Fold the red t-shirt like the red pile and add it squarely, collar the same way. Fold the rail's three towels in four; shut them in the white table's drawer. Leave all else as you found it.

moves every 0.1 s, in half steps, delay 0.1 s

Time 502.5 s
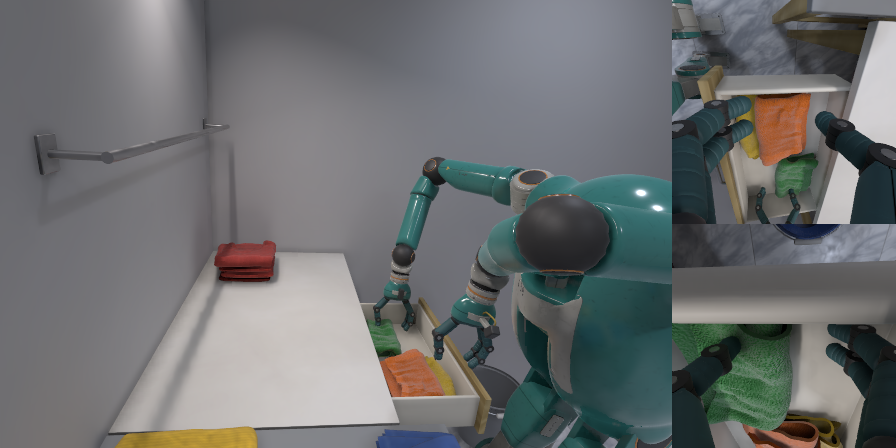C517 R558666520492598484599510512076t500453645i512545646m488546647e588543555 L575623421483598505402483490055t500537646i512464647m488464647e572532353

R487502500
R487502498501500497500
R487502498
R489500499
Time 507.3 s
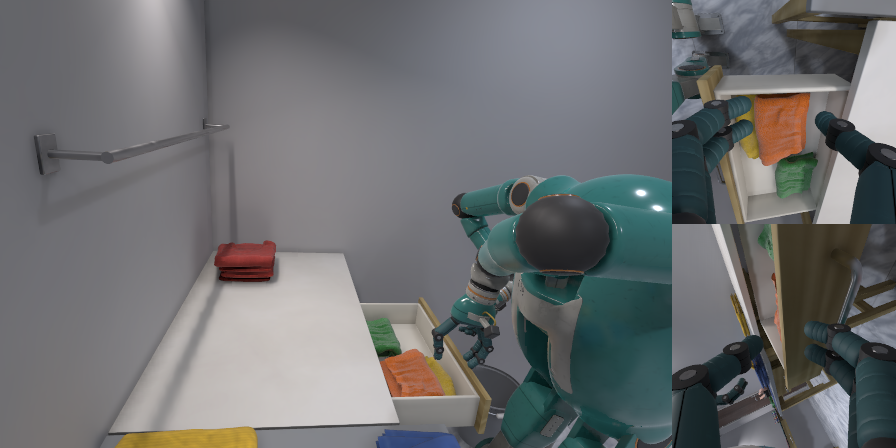C517 R608647495420536452539592505036t500473645i512526647m488526647e620573565 L575623421482598505402483490055t500537646i512464647m488464647e572532353

R505536490507510489500
R503532491506510487500
R504528492506508487500
R499526492506508487500
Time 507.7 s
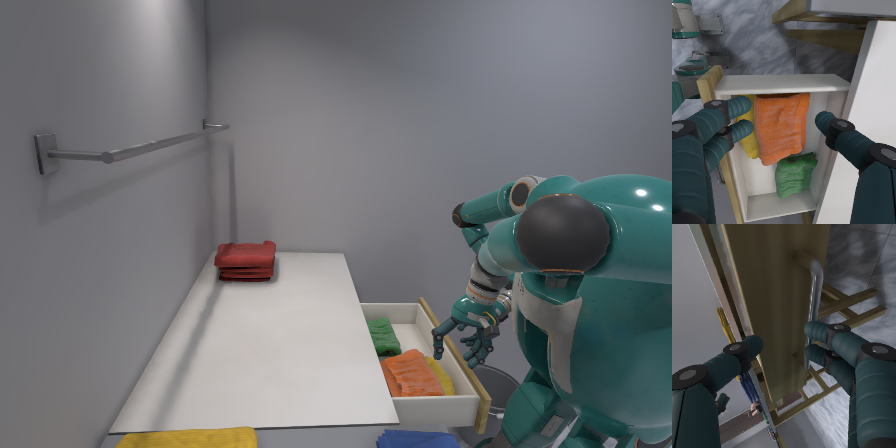C517 R609655493420544459546589506036t500473645i512526647m488526647e621581562 L575623421482598505402483490055t500537646i512464647m488464647e572532353

R497524492506508487500
R496522493506508487500
R494520494507508489500
R494514494506508492500
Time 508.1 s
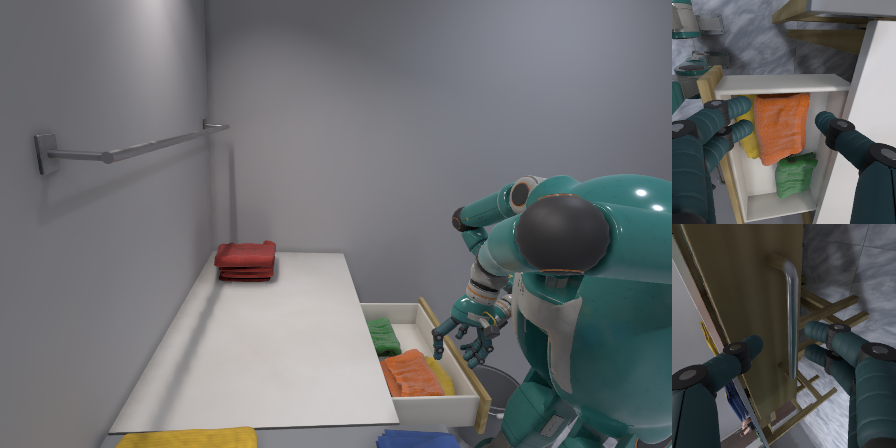C517 R608661492422553466554584507036t500473645i512526647m488526647e621584561 L575623421482598505402483490055t500537646i512464647m488464647e572532353

R497506497
hold
hold
R495504497
R490508495
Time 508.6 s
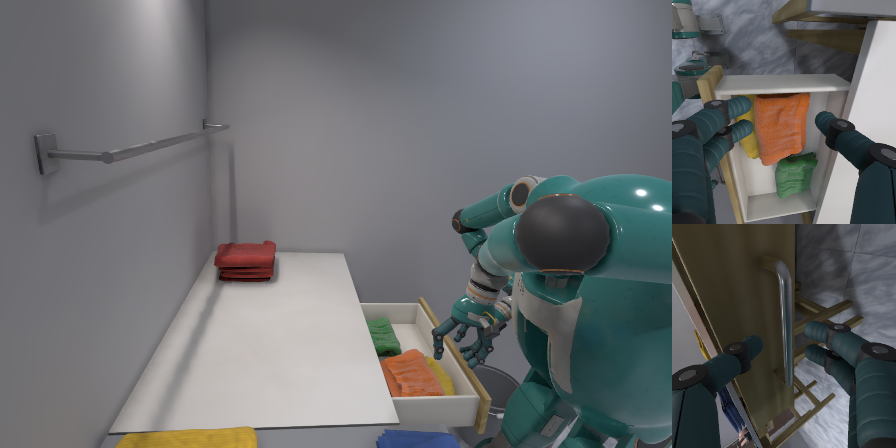C517 R608662491423556469556582507036t500473645i512526647m488526647e620586560 L575623421482598505402483490055t500537646i512464647m488464647e572532353

R485512494
R483514493
R483516493
R483514493
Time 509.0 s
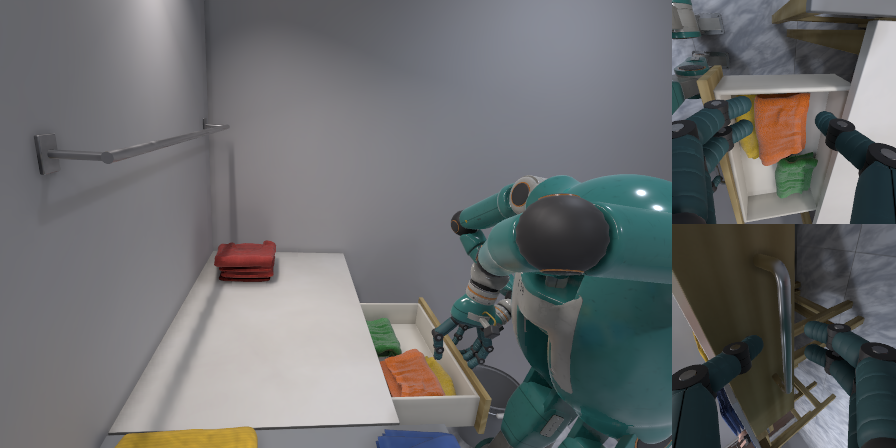C517 R605665490423556469556582507036t500473645i512526647m488526647e619587559 L575623421482598505402483490055t500537646i512464647m488464647e572532353

R485512494
R488510496
hold
R499502498
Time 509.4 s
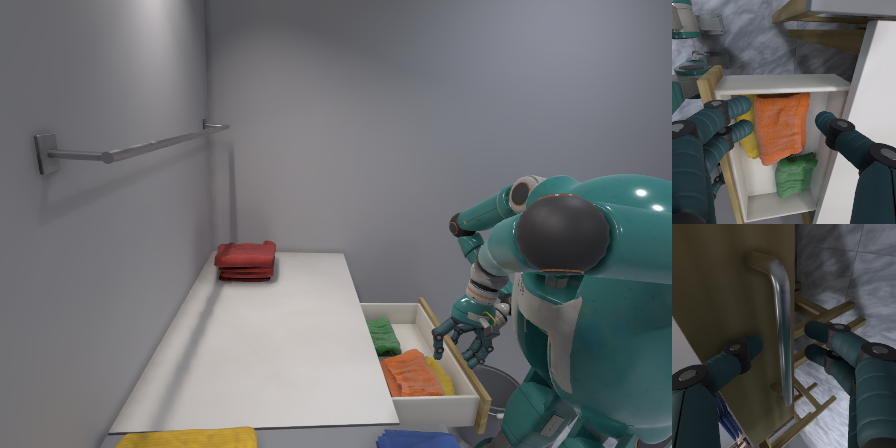C517 R601667489423556469556582507036t500473645i512526647m488526647e618589557 L575623421482598505402483490055t500537646i512464647m488464647e572532353

hold
hold
Rt500504500i500496500m500496500
Rt500505500i500495500m500495500
Ri500495500m500495500
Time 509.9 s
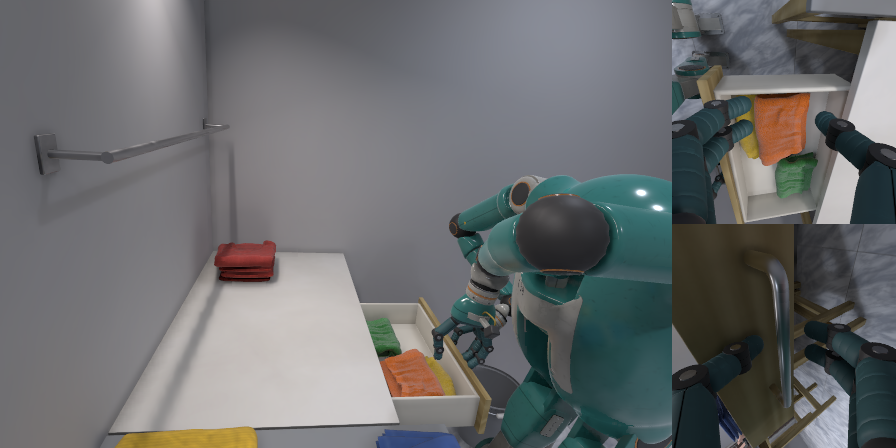C517 R601668488423556469556582507035t500474645i512525647m488526647e618589557 L575623421482598505402483490055t500537646i512464647m488464647e572532353

Rt500505500i500495500m500495500
Rt500505500i500495500m500495500
Ri500495500m500495500
Rt500504500i500495500m500495500
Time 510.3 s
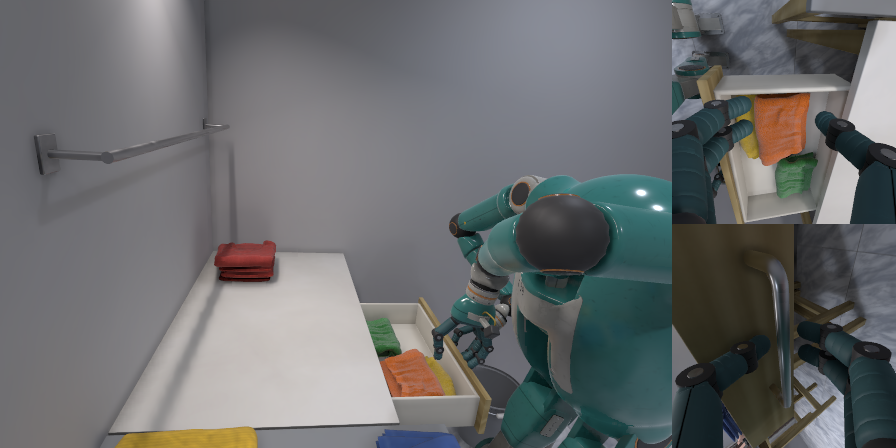C517 R601668488423556469556582507022t500480645i512519647m488519647e618589557 L575623421482598505402483490055t500537646i512464647m488464647e572532353

Rt500504500i500495500m500495500
Rt500504500i500495500m500495500
Rt500504500i500495500m500495500
Rt500504500i500495500m500495500
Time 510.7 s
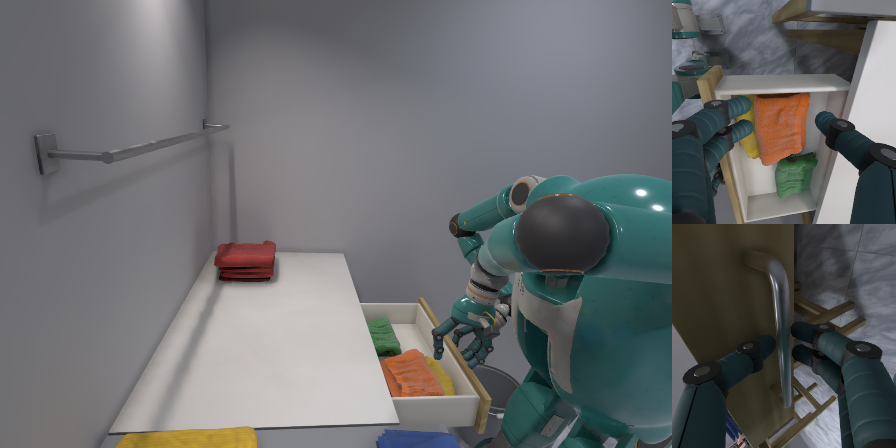C517 R601668488423556469556582507012t500485645i512513647m488514647e618589557 L575623421482598505402483490055t500537646i512464647m488464647e572532353

Rt500504500i500495500m500495500
Rt500504500i500495500m500495500
Rt500504500i500495500m500495500
Rt500504500m500496500
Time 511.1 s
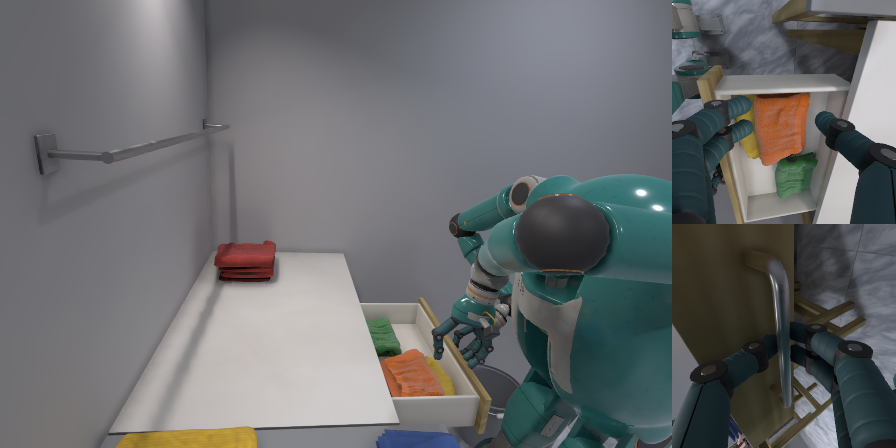C517 R601668488423556469556582507001t500490645i512508647m488508647e618589557 L575623421482598505402483490055t500537646i512464647m488464647e572532353

Rt500500499i500499499m500499499
Rt500510495i500492496m500492496
Rt500517490i500487493m500486492
Rt500514493i500490495m500488494
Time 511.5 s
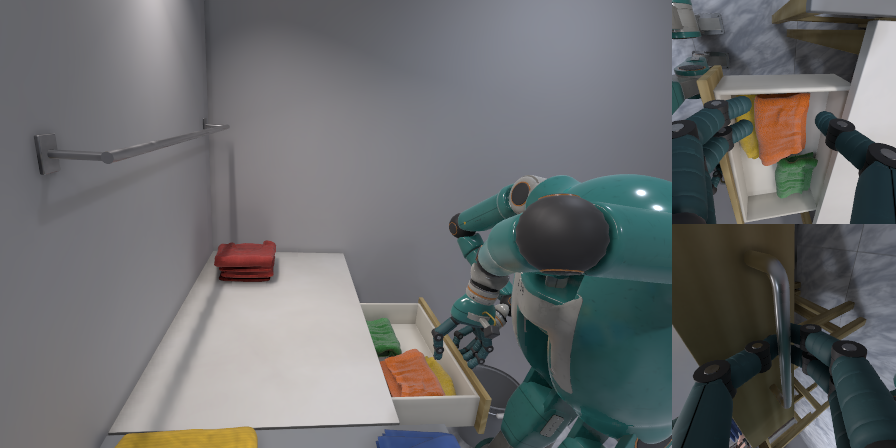C517 R601668488423556469556582507000t500493644i512502645m488505646e618589557 L575623421482598505402483490055t500537646i512464647m488464647e572532353

Rt500514493i500490495m500487494
R504498501t500516491i500489494m500486493 L502500499
R501498502t500518490i500487493m500484492
R498498501t500520487i500485491m500482490
R496498501t500521487i500484491e489496499
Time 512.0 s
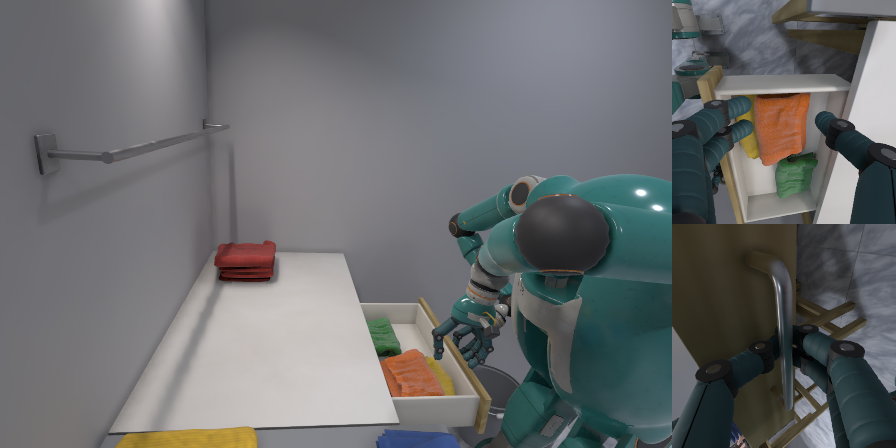C517 R600668488423556470556582507000t500496643i512500644m488503645e617589557 L575623421482598505402483490055t500537646i512464647m488464647e572532353

R492496501t500521487i500484491m500482490
R492496501
R494498500
R491498499m500482490
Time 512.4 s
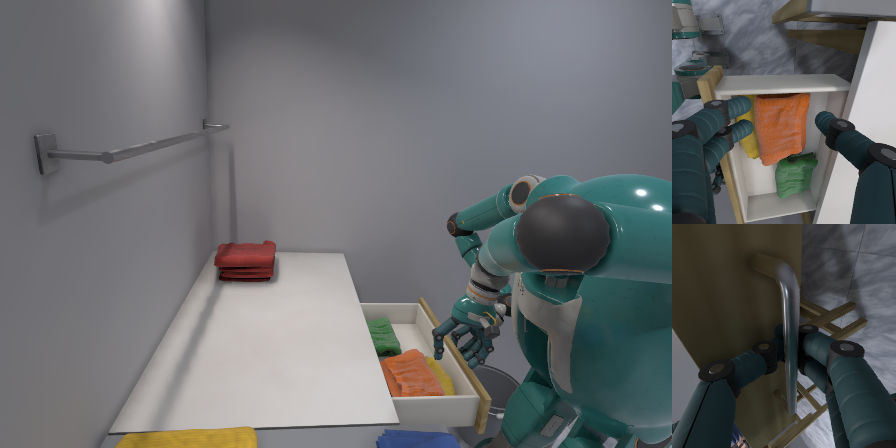C517 R599668488423556470557582507000t500498642i512500644m488502645e616588557 L575623421482598505402483490055t500537646i512464647m488464647e572532353

R491498499
R491500499
R489500499
R487500498499500503500t500518489m500484491
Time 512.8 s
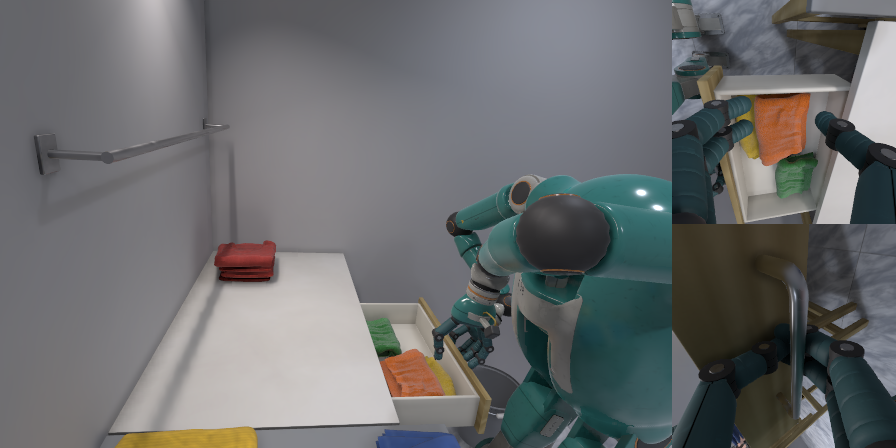C517 R597668488423556469557582507000t500499642i512500644m488501645e615588557 L575623421482598505402483490055t500537646i512464647m488464647e572532353

R478500499500500506500t500514492i500487494m500486493
R470500497500500506500t500509495i500492496m500491495
R465500495500500506500t500503498i500497499m500496498
R461500496501500508500t500497501i500502501m500501500
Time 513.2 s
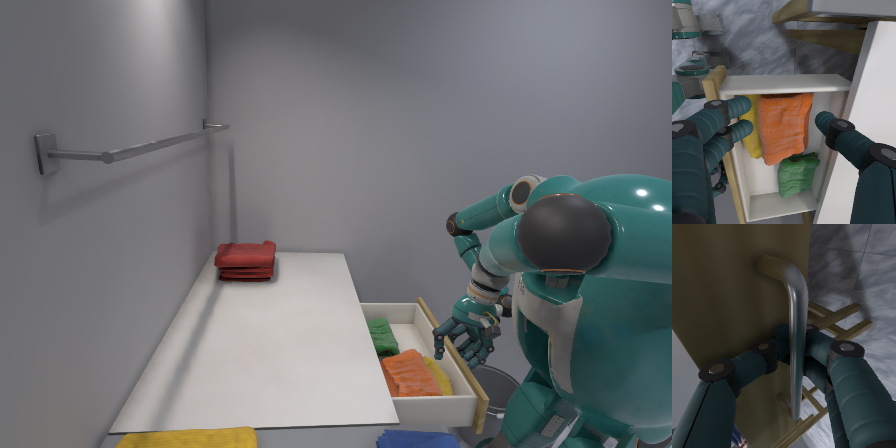C517 R595667488422554469555583507000t500498643i512501644m488502645e614588556 L576623421482598505402483490055t500537646i512464647m488464647e572532353

R458502495499500511500t500496501i500502502m500502501
R454502494499500511500t500499500i500500501m500499500
R449502494500502513500
R442502492498502513500
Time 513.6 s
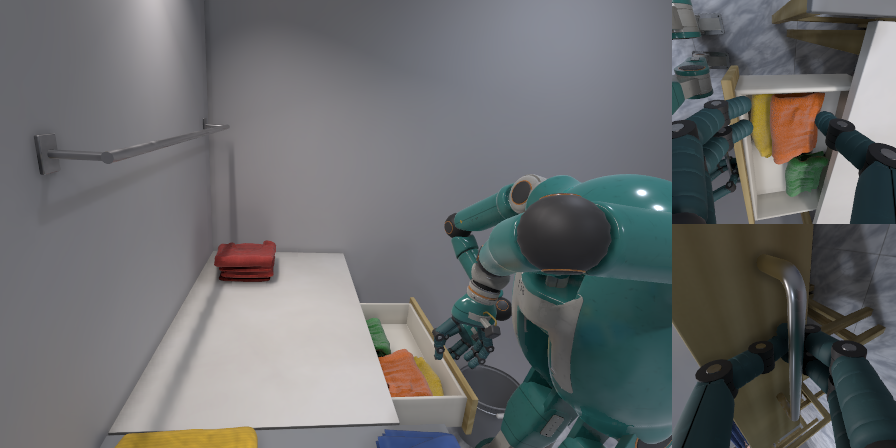C517 R588667487419549470550586506000t500496643i512502645m488504646e613589555 L576623421482598505402483490055t500537646i512464647m488464647e572532353

R439502493498500513500t500501500i500498500m500498499e476508485
R436500492499500515500t500502500i500497500m500497499e473508483
R434500490499502517500t500503499i500497499m500496498e477512482
R432500491499502517500t500504499i500496499
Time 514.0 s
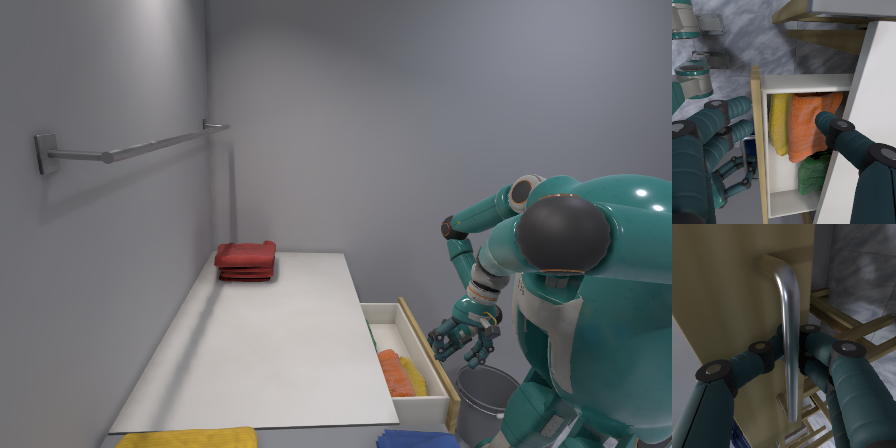C517 R578668486414541470542591505000t500496643i512502645m488503646e609591553 L576623421482598505402483490055t500537646i512464647m488464647e572532353

R431502489499502515500m500495498
R429500490499502517500t500505498i500494498
R429500490499500517500t500506497m500494497
R431500489499500515500i500493498m500493497
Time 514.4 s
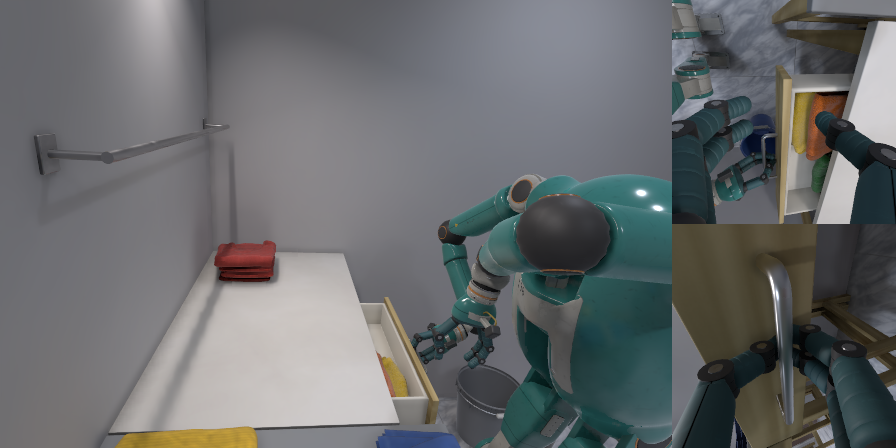C517 R565668484409531472531595504000t500496643i512502645m488503646e606594549 L576623421482598505402483490055t500537646i512464647m488464647e572532353

R431498489499502515500t500507496i500493497m500493496
R434498490499502515500t500508496i500492497m500492496e476512472
R437498489499500515500i500491497
R442498490499500515500t500509496m500491496
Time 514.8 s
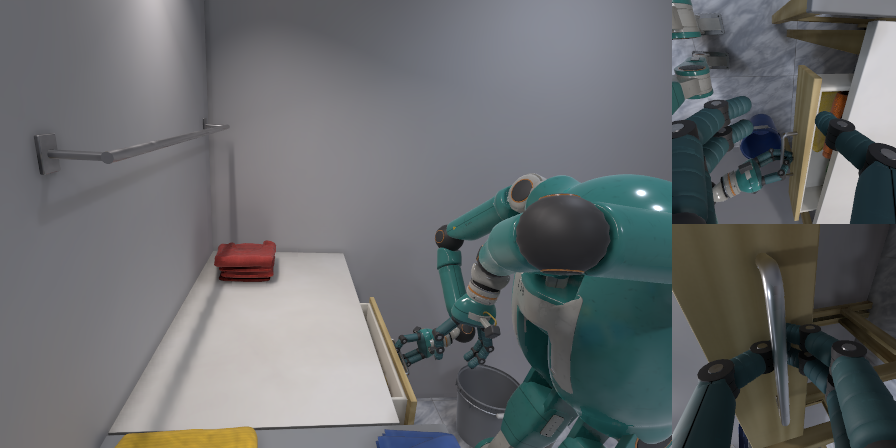C517 R553668483406522473522598502000t500497643i512502645m488502645e603597544 L576623421482598505402483490055t500537646i512464647m488464647e572532353

R446498490498500513500t500510495i500490496
R451498491499500511500t500511494m500490495
R455498492499500511500t500512493i500489495
R460498492499500511500t500513493i500489495m500490494
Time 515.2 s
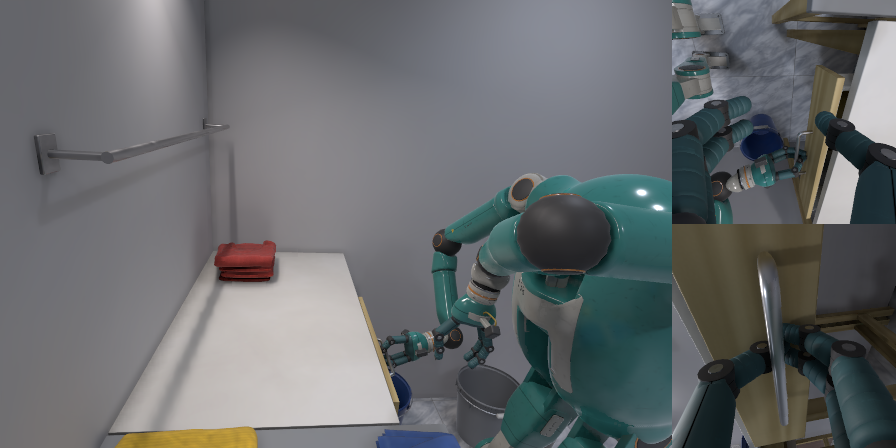C517 R543668482405513473513599501000t500497643i512502644m488501645e600599540 L576623421482598505402483490055t500537646i512464647m488464647e572532353

R464498493501500508500i500488495m500489494
R468498494500500506500t500514492
R473498494t500515492i500488495m500488494
R475498496t500516491i500487494m500488493
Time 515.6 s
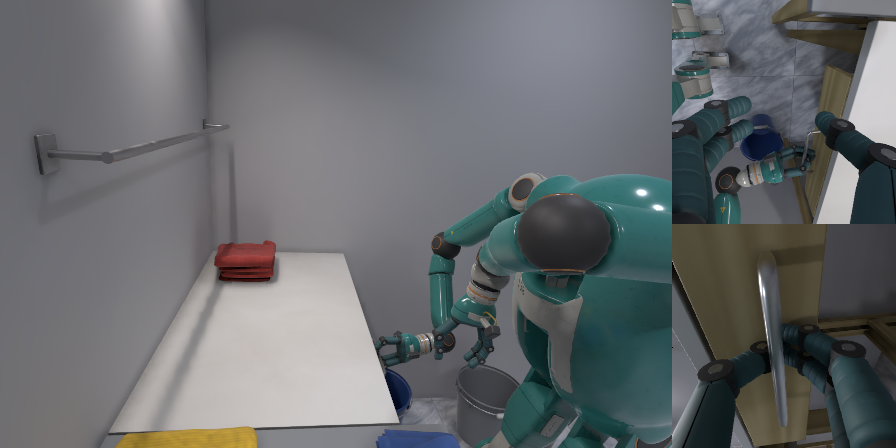C517 R538668481404508474508600501000t500497643i512501644m488501645e599601537 L576623421482598505402483490055t500537646i512464647m488464647e572532353

R477500495m500487493
R480500496t500517490i500486494
R484498495t500518489m500486492
R486498496i500486493
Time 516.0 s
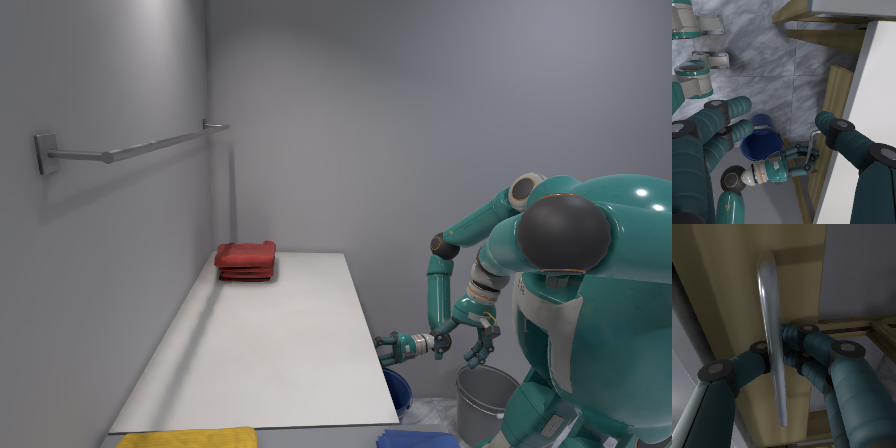C517 R535668480404508474508600501000t500497643i512500643m488500645e598601536 L576623421482598505402483490055t500537646i512464647m488464647e572532353

Rt500519489i500485493m500486492
Rt500520488m500485491
Rt500520487i500484492
Rt500521487m500484491
R486500496
R482500496
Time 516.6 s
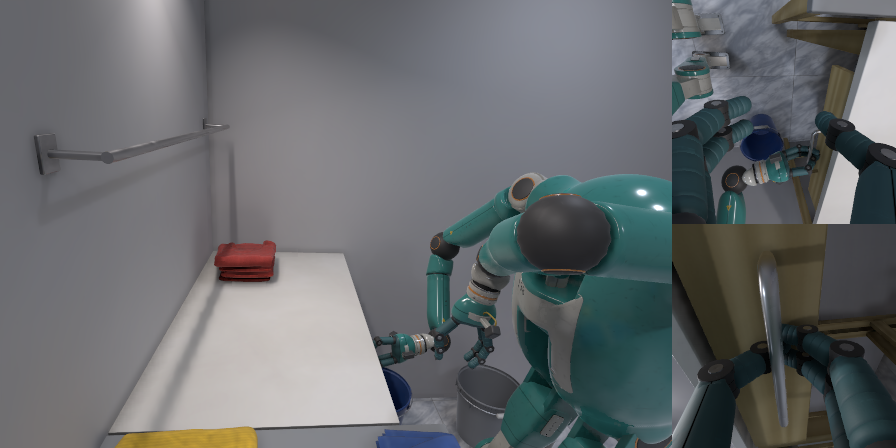C517 R534668480404508474508600501000t500497643i512500643m488500644e598601536 L576623421482598505402483490055t500537646i512464647m488464647e572532353

R480498496
R480498496
R479500494
R479500494
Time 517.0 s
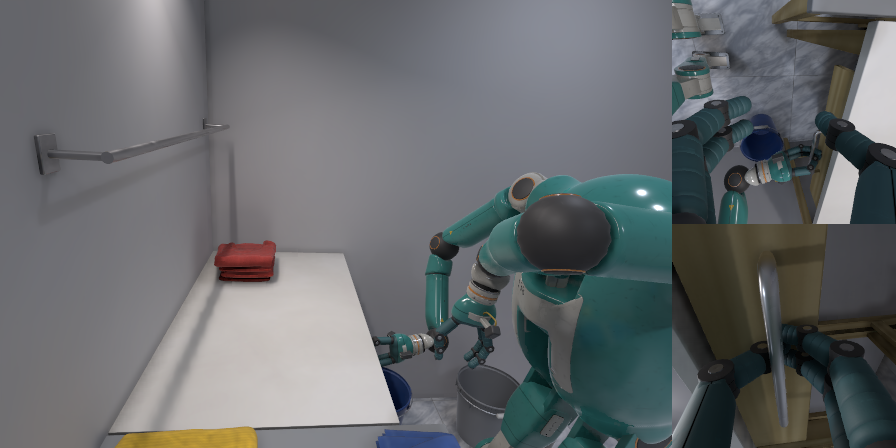C517 R532668480404508474508600501000t500497643i512499643m488499644e597601535 L576623421482598505402483490055t500537646i512464647m488464647e572532353

R482500496
R482500496
R482498496e485500488
R482498496
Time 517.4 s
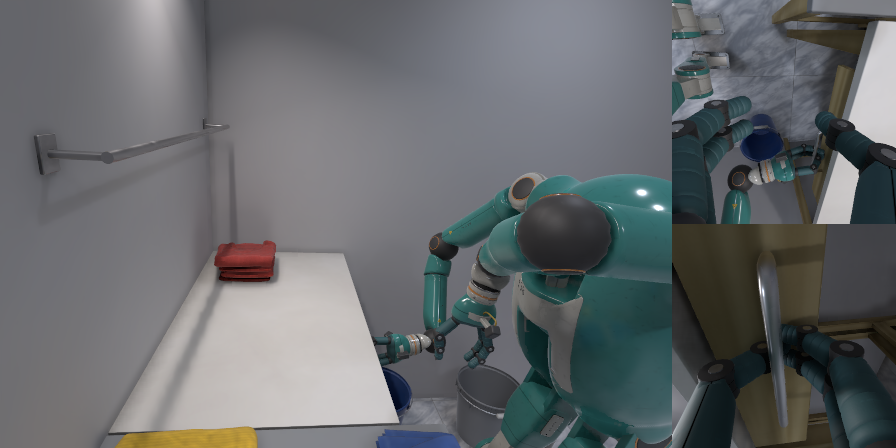C517 R530668480404508474508600501000t500497643i512499643m488499644e596601535 L576623421482598505402483490055t500537646i512464647m488464647e572532353

R479500494
R479500494
hold
hold
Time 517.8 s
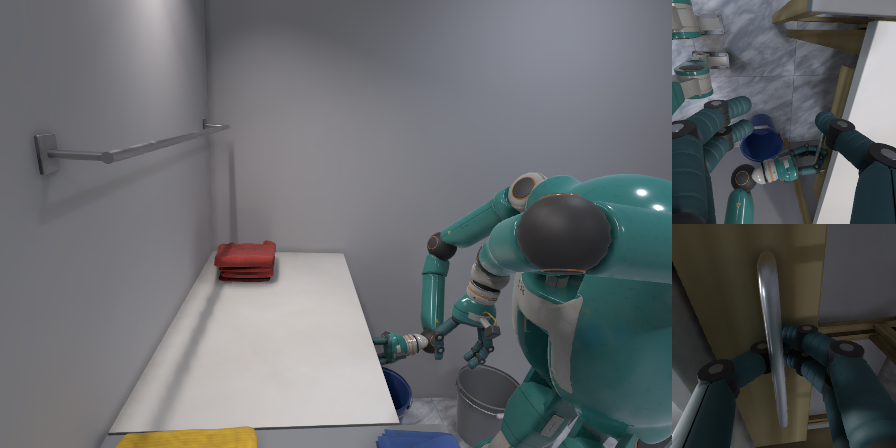C517 R528668480404508474508600501000t500497643i512499643m488499644e594600533 L576623421482598505402483490055t500537646i512464647m488464647e572532353

hold
R488500496
R486500496
R484498495
R482498496
R479500494
R477498495
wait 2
R486498496t500517490i500489495m500488493
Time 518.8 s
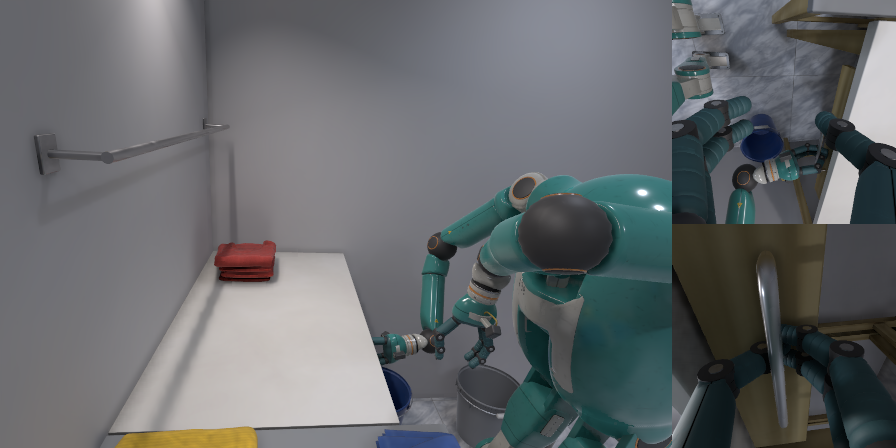C517 R528668480404508474509600501000t500497642i512499643m488499644e594600533 L576623421482598505402483490055t500537646i512464647m488464647e572532353

R492498496t500501497i500504500m500504498
R499498496501498504500t500482502i500517503m500519501
R504498499t500475503i500524504m500524502
R508498499t500477504m500522503
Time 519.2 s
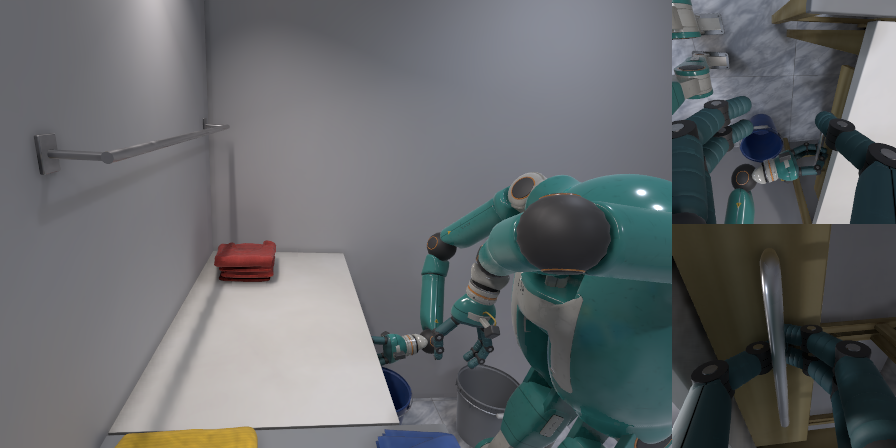C517 R528668479404507474507600501000t500490642i512506643m488509644e595601533 L575623421482598505402483490055t500537646i512464647m488464647e572531353

R507494502t500483502i500517502m500514501
R507496502t500489501i500509500
Rt500497500m500503500
Rt500502500i500501500
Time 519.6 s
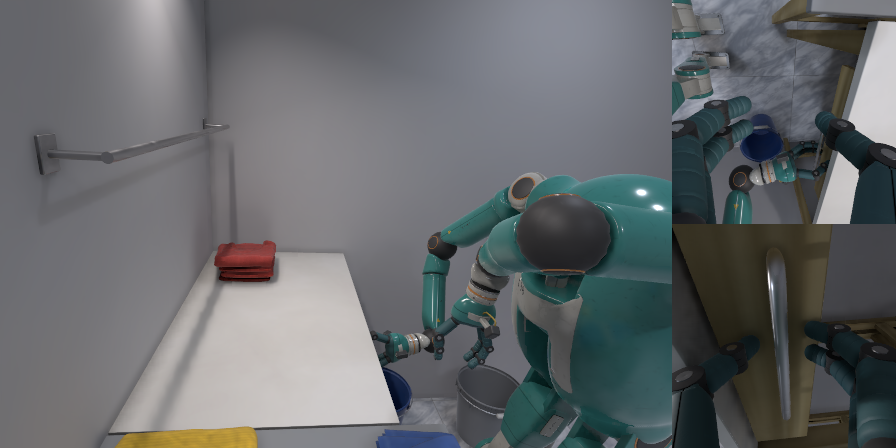C517 R530667480404507474507600501041t500469645i512526646m488527646e595600534 L575623421482598505402483490055t500537646i512464647m488464647e572532353

hold
hold
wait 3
R502498499
hold
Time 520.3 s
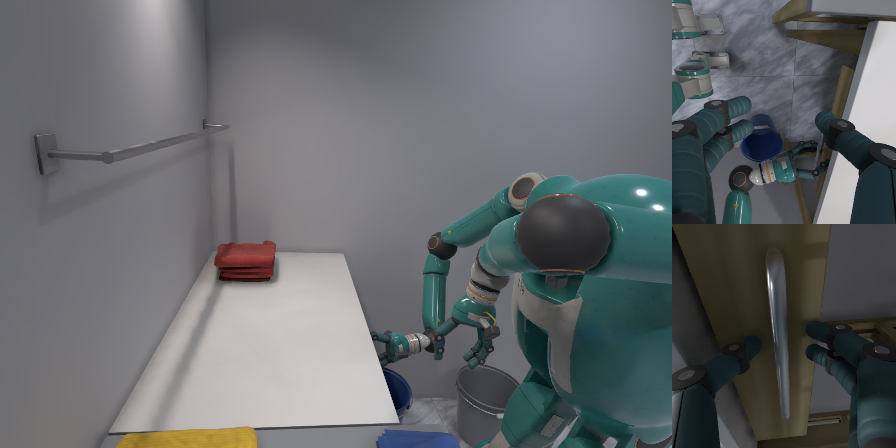C517 R530667479404507473507600501038t500472645i512527647m488527646e595600534 L575623421482598505402483490055t500537646i512464647m488464647e572532353

hold
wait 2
R511500503t500491500i500509500m500509500
R525500504t500483500i500517500m500517500
R532500506t500481500i500520500m500519500
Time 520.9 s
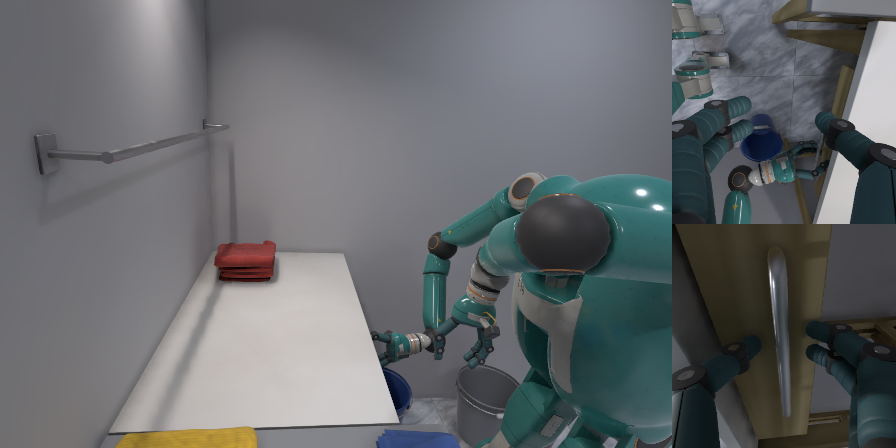C517 R531667480404507474507600501041t500470645i512528647m488529646e596600535 L575623421482598505402483490055t500537646i512464647m488464647e572532353

R536498507m500514500
R539496508
R542498507
R545496508499500498500
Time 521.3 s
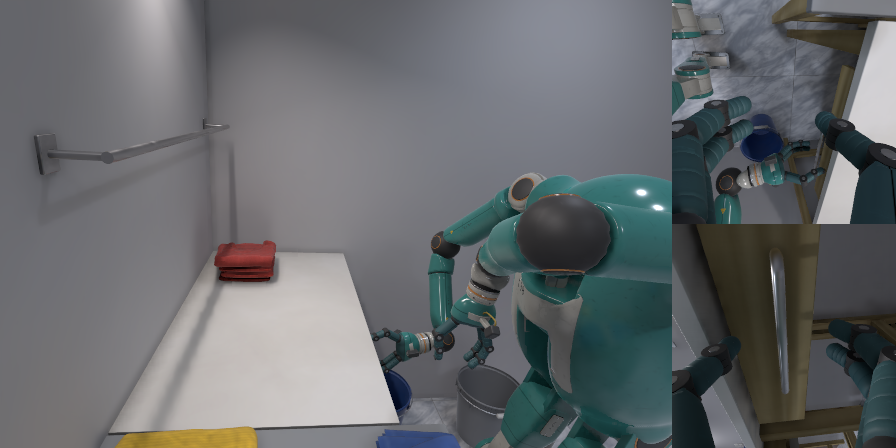C517 R539667481404507474507600501078t500452645i512547647m488547647e599600538 L575623421482598505402483490055t500537646i512464647m488464647e572532353

R550496511501500496500e513492519
R554494512499500492500e512486523
R554492512501498489500e515484527
R555490513501498489500e518482528
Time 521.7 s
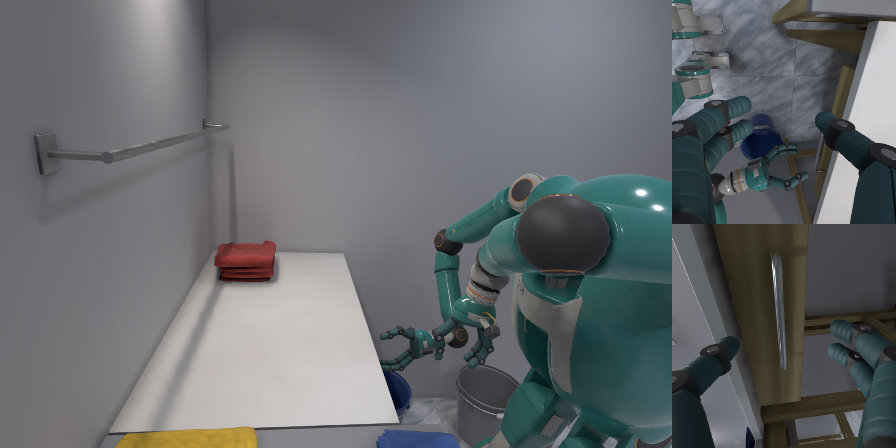C517 R550666483404511473511599501079t500451645i512548647m488548647e603599542 L575623421482598505402483490055t500537646i512464647m488464647e572532353

R557492513501498489500e517482526
R554490512501498489500
R550490511501498489500
R547490510501498489500
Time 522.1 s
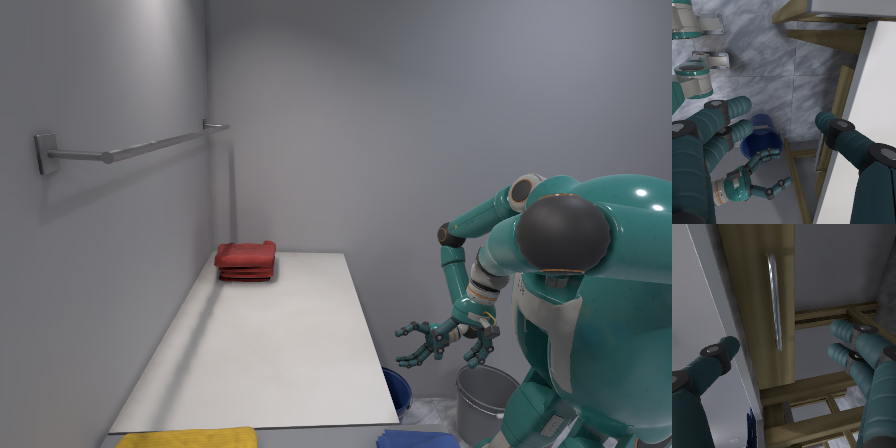C517 R562664486406519472519598502079t500451645i512548647m488548647e606595548 L575623421482598505402483490055t500537646i512464647m488464647e572532353

R543490509501498491500
R537490509502498493500
R534492508500500494500
R530492507500500494500
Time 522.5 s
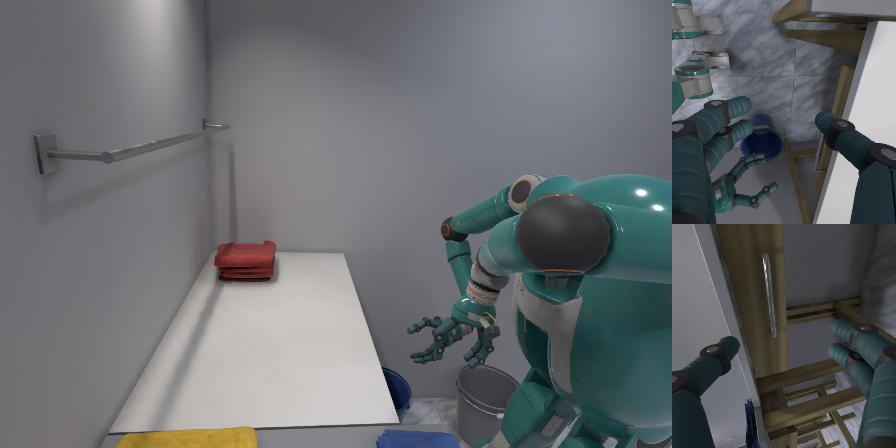C517 R572662488408526471527596504079t500451645i512548647m488548647e610591553 L575623421482598505402483490055t500537646i512464647m488464647e572532353

R527494506500498494500
R516496505
hold
hold
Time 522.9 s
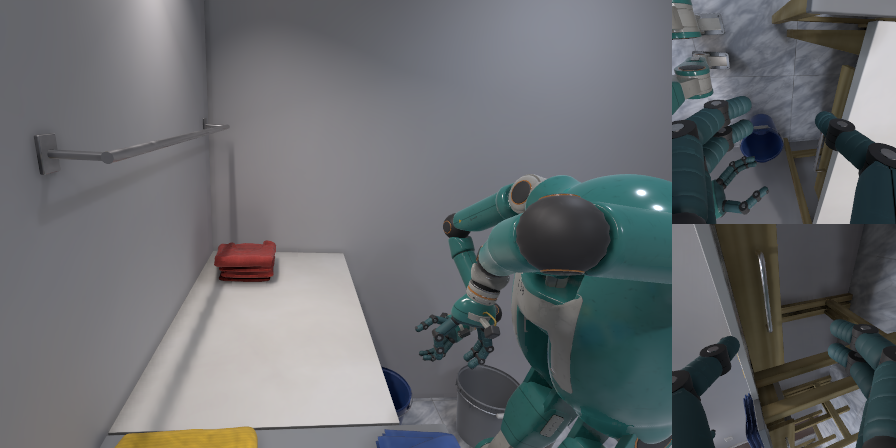C517 R577661490409530471531595504079t500451645i512548647m488548647e612589555 L575623421482598505402483490055t500537646i512464647m488464647e572532353

hold
R499500498
hold
hold
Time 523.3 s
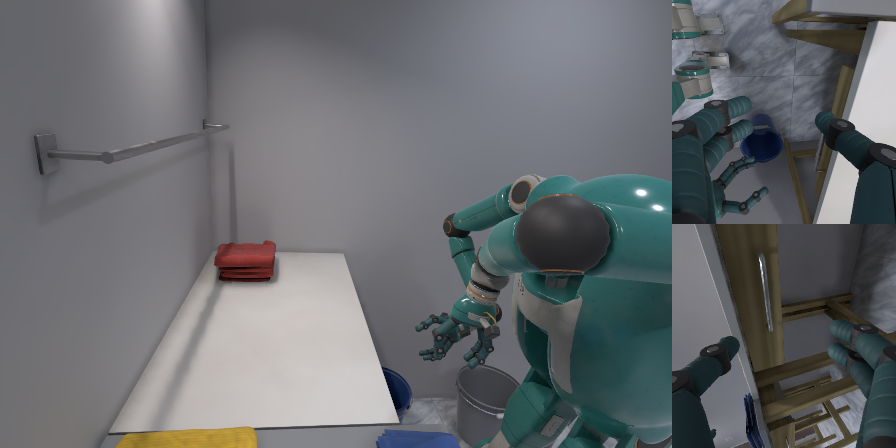C517 R577661490409530471530595504079t500451645i512548647m488548647e612589555 L575623421482598505402483490055t500537646i512464647m488464647e572532353

hold
hold
hold
hold
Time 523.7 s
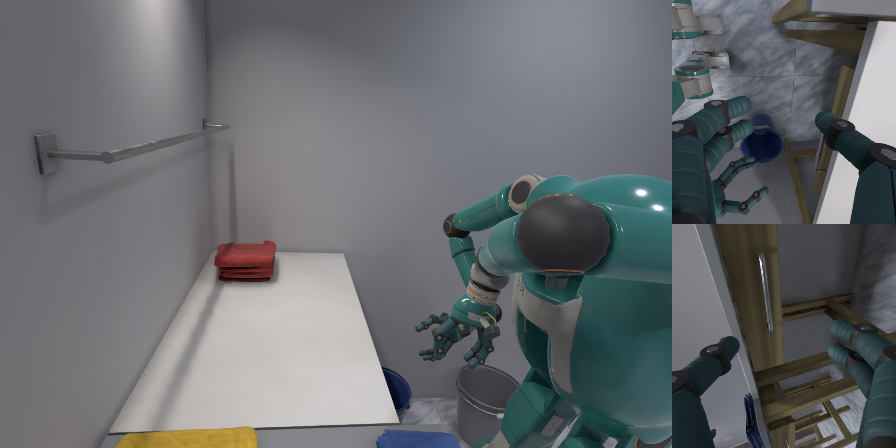C517 R577661490409530471530595504079t500451645i512548647m488548647e612589555 L575623421482598505402483490055t500537646i512464647m488464647e572532353

done
